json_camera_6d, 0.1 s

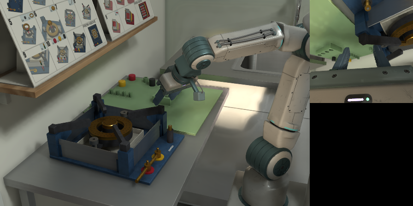R 30 -14 1144, -37 52 77, -78 26 -56, 52. Base. Camera 623, -1 -90 -43
{"arm": {"position": [0.030, -0.014, 1.144], "rotation": [0.497, 0.810, -0.311, -0.782, 0.264, -0.564], "gripper": 0.052}, "base": [0.000, 0.000, 0.000]}

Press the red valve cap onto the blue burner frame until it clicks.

{"arm": {"position": [0.015, -0.046, 1.187], "rotation": [0.502, 0.817, -0.284, -0.767, 0.268, -0.584], "gripper": 0.052}, "base": [0.000, 0.000, 0.000]}
